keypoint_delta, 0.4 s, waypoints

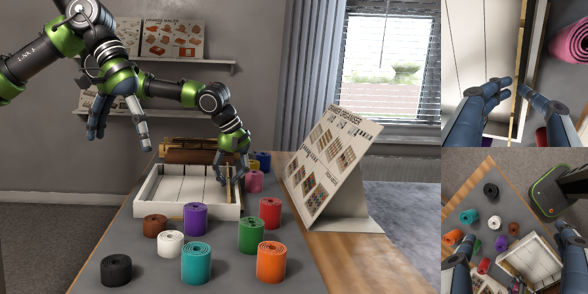R -193 172 737, 0 100 0, -82 0 57, 126, tips 0 -75 146, 12 74 147, -12 74 147. L 35 350 1026, -9 100 1, 100 9 0, 8, tips 0 13 145, 12 -12 147, -12 -12 147. Base. Camera 415, 1 24 97, 100 -4 0

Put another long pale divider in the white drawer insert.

R500500500i500500500m500500500 L496464529503501501495500494t500501501i500499499m500499500 B500500500
